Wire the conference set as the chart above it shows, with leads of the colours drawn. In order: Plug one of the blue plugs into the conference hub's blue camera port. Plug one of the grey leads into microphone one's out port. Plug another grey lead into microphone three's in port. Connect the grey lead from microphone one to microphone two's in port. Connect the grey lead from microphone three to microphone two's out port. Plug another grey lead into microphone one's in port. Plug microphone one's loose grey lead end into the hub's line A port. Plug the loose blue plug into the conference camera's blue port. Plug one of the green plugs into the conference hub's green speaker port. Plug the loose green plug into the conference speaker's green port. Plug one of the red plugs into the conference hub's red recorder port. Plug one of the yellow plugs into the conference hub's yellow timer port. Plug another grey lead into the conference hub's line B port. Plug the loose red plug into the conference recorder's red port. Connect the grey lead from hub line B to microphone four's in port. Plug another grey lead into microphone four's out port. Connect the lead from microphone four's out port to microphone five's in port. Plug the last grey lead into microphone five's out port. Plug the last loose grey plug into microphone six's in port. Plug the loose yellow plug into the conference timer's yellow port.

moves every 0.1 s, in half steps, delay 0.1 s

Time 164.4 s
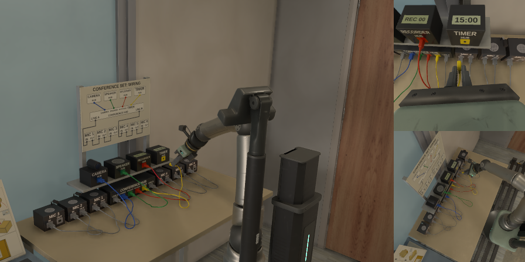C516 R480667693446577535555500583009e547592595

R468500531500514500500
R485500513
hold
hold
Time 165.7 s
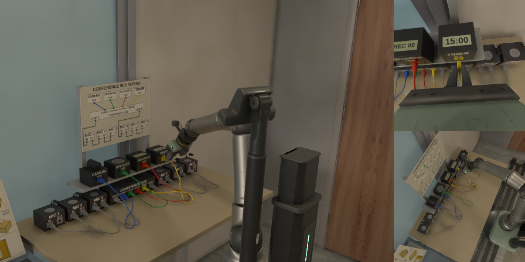C516 R473665701452577541565500576009e544594602

R492500509
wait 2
R497500503
R504500498503500500500
R506500497497500494500
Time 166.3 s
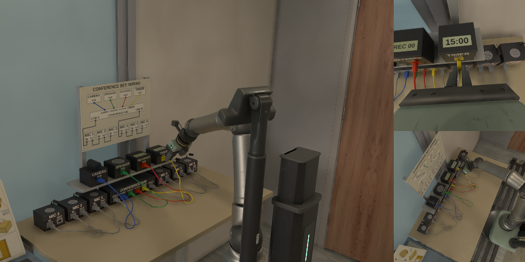C516 R472665701452577541565500576009e544594602

R506500497491500489500
R503500500491500492500
R499502501496500496500
R494502506
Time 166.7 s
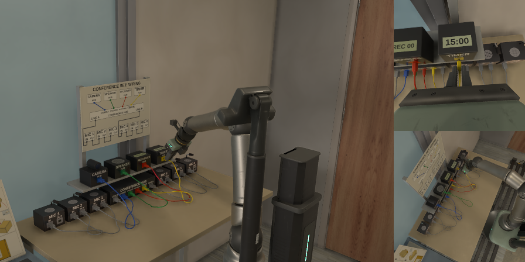C516 R472665701455581538565500576009e543595603

R492504509
R492504509
hold
hold
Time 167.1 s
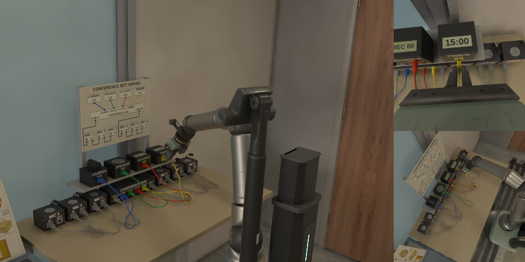C516 R472665701456582537565500576009e542595604

R497504503
R504504498
R506504497507502507500
R506502497509500511500
R507500496510500512500
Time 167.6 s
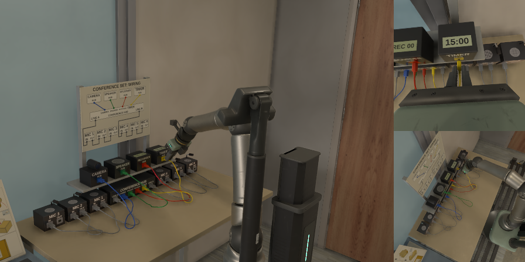C516 R472665701454579540565500576009e543595602

R507498496510500512500
R503498500
R499496501501500501500
R494496506
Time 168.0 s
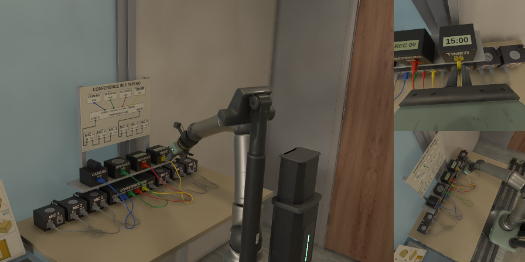C516 R473666701447572545565500576009e546594600

R493496507
R492498509
hold
hold
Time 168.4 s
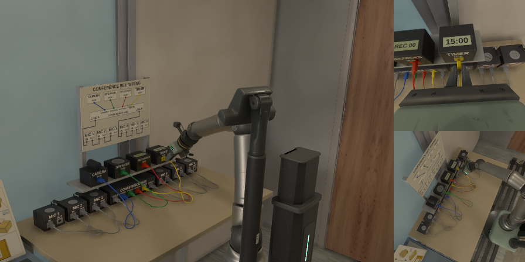C516 R473666701448573544565500576009e545594601

R497498503
R503500497
R503498497498502496500
R504498496490500488500
R504500496487500485500
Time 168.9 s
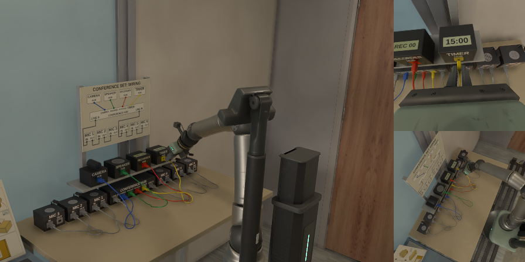C516 R473666701449573545565500576009e545594600

R506502497487500485500
R506502497487500485500
R506502497486500486500
R501502499
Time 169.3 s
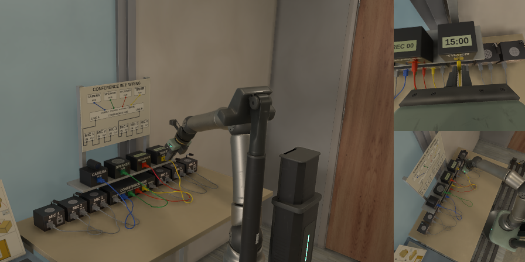C516 R473665701457582538565499576009e542595603

R497504503496500496500
R494504506
R490504507
R489504509
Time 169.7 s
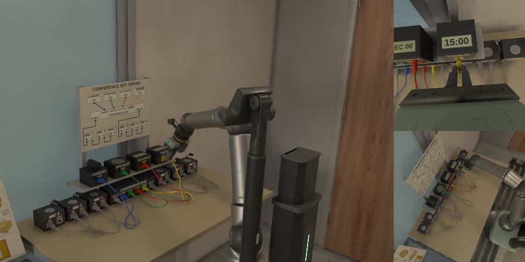C516 R473665701461586534565500576009e541596605

hold
hold
R497504503
R503506497503500503500
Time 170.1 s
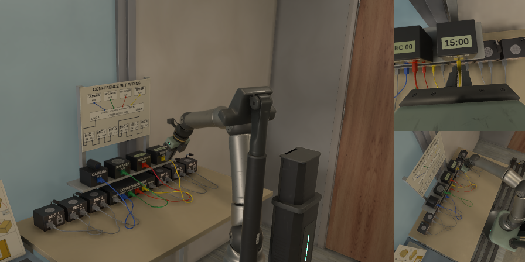C516 R472665701461586533565500576009e541596606

R504504496507500507500
R503502494509500511500
R504500493509500511500
R504498493509500511500
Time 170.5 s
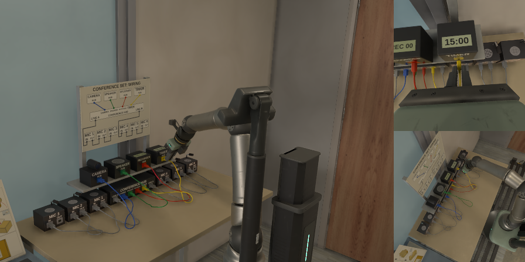C516 R473666701456581538565500576009e542595603

R498496496
R496496499501498501500
R492496503
R490498504
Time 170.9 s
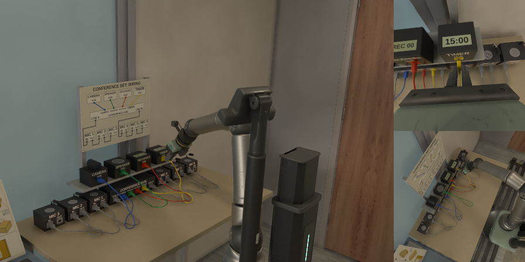C516 R473666701453578541566500575009e543594601

R489498506
hold
hold
R494498500
R501498496
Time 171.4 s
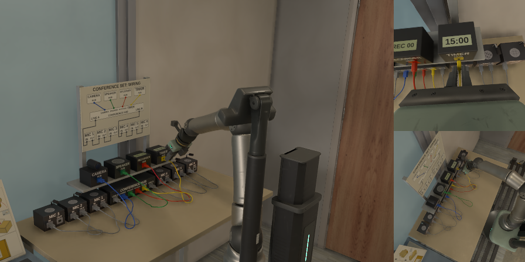C516 R473666701453578541565500576009e543595602

R506498497
R507498498
R504496501
R500498506
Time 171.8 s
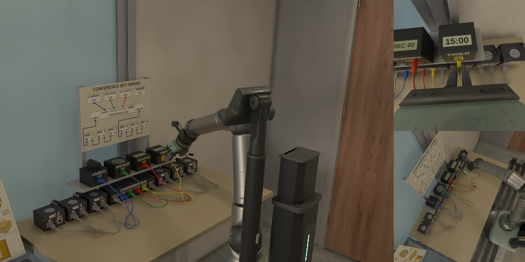C516 R473666701452577541565500576009e544594601

R496498507
R493498510
hold
hold
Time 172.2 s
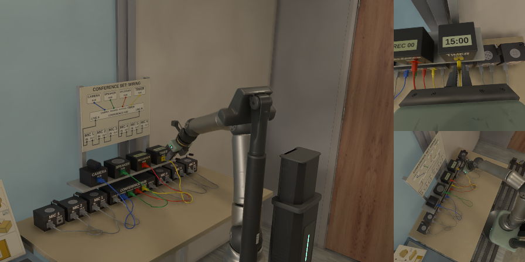C516 R473666701452578540565500576009e543595602

R493500510
hold
R495500509
R499500504
R504500498504502504500
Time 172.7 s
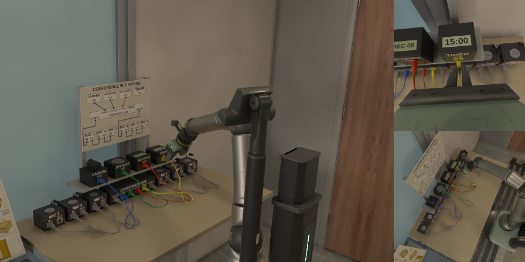C516 R473666701452578540565500576009e543595602

R506500497507502510500
R504498496510500512500
R506498494512500514500
R506496494512500514500e524496490
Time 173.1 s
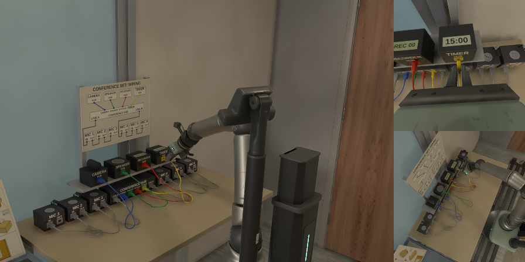C516 R473666701447571545565500576009e545594600

R503496497507500507500
R499496501
R494496503
R492498506501500501500
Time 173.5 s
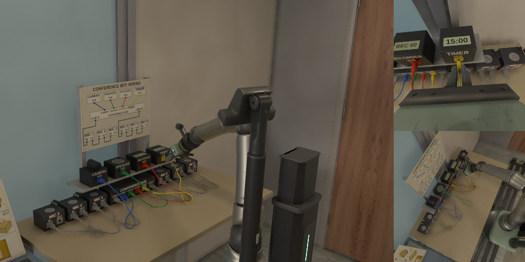C516 R473666701444567548565500576009e548594600

hold
hold
R497498503
R503498497501500501500
R503498497494500494500
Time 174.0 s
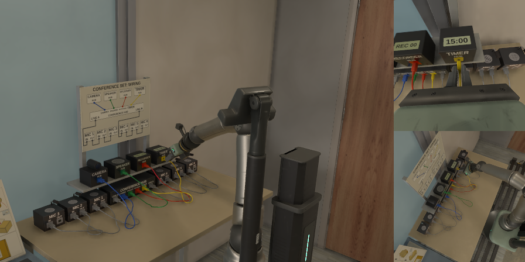C516 R473666701444567548565500576009e548594600

R503498497488500486500
R503500497485500483500
R503500497484500482500
R503502497483500481500
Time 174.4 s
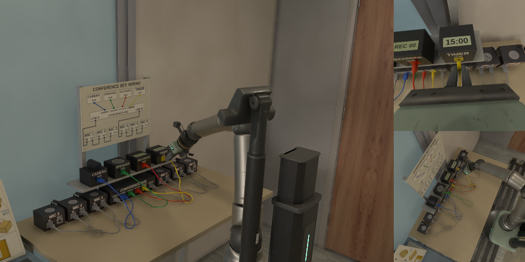C516 R473665701449574544565500576009e545594600

R504502496483500481500
R504502496484500482500
R504502498485500481500
R500504500490500488500
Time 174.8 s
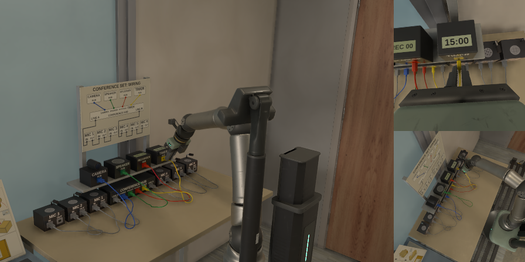C516 R473665701460585534565500576009e541596605

R496504504
R493504507
R489504509
hold
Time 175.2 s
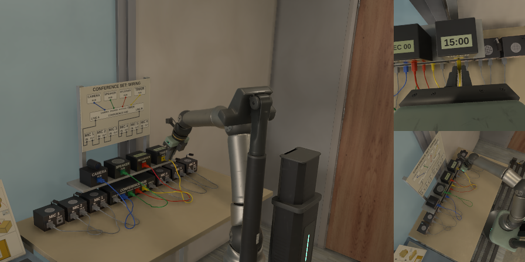C516 R473665701465589530565500576009e540597608

R489504509
hold
hold
R497506503
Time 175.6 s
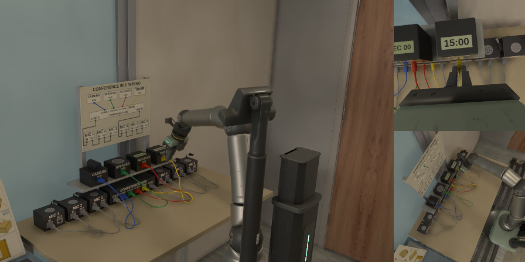C516 R473665701466589529565500576009e539597608

R503506497
R503504497507500510500
R503504497512500514500
R503502497513498515500
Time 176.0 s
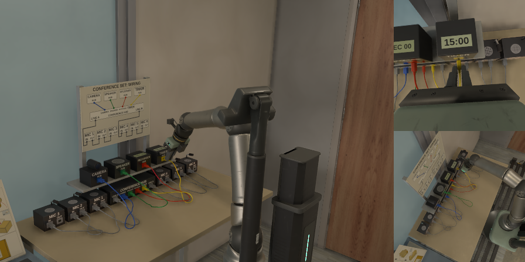C516 R473666701461586534565500576009e541596606

R503500497513500515500
R503498497515500517500
R504496496515500517500
R504496496513500518500
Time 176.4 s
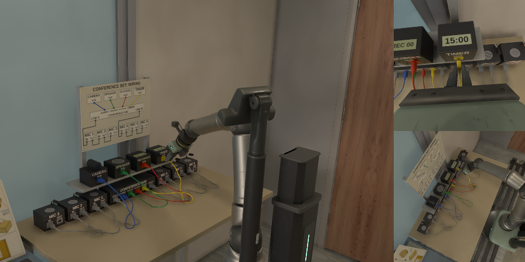C516 R473666701451576543565500576009e544594601

R504496496515500519500
R504496496516500518500
R506496497514500514500
R503496500509500508500
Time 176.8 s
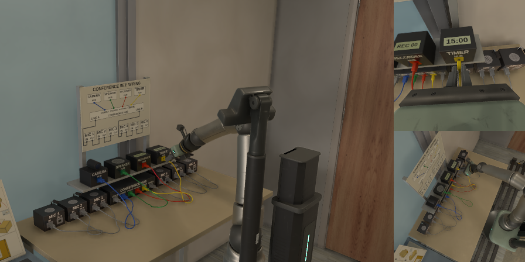C516 R473666701441563551565500576009e549594599

R499496501
R496496504
R493498507
R492498509
